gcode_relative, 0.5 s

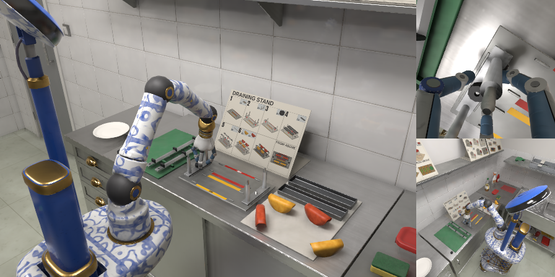R 533 109 936, 0 20 -98, 1 -98 -20, 38, tips 0 -26 147, 22 13 147, -24 16 147. Base. Camera -476 -898 1816, 64 61 -47, 67 -74 -4

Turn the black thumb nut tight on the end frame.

G91 G1 X-35.2 Y-9.7 Z-2.3 A0.0 B0.0 C0.0 S35.9
M100 (thumb) 0.0 -3.0 0.3
M100 (middle) 0.1 -0.1 -0.7
M100 (base) 0.0 0.1 0.1
